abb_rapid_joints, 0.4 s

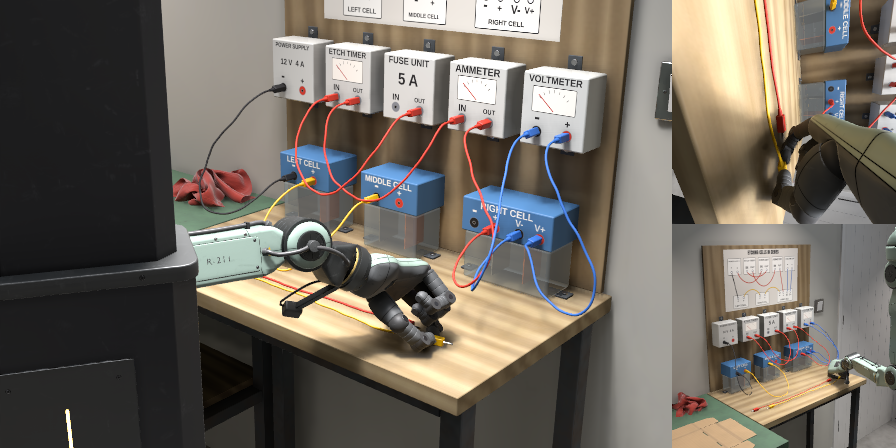R joints 79 -10 99 -13 -32 -42, 124 -502 8, -49 -54 -69, 71 -70 5, 0, tips 22 43 128, 30 68 129, 8 52 86, -14 49 76. Torso joints 758. Base. Camera -955 -41 592, 91 -26 -33, -27 -96 0
MoveAbsJ [79.0,-10.0,99.4,-13.4,-31.8,-42.4], vmax, fine, tool0;
g_MoveTo 0.0;
Set_thumb [22.2,43.2,127.6];
Set_index [29.9,68.1,129.2];
Set_middle [8.3,51.8,86.0];
Set_ring [-13.7,48.6,76.1];
Set_torso [757.7];
Set_base [0.0,0.0,0.0];

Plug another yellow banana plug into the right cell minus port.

MoveAbsJ [79.1,-10.3,102.9,-10.3,-35.5,-47.0], vmax, fine, tool0;
g_MoveTo 0.2;
Set_thumb [24.0,58.7,119.2];
Set_index [27.5,53.9,121.0];
Set_middle [8.3,52.2,79.1];
Set_ring [-13.7,49.7,70.8];
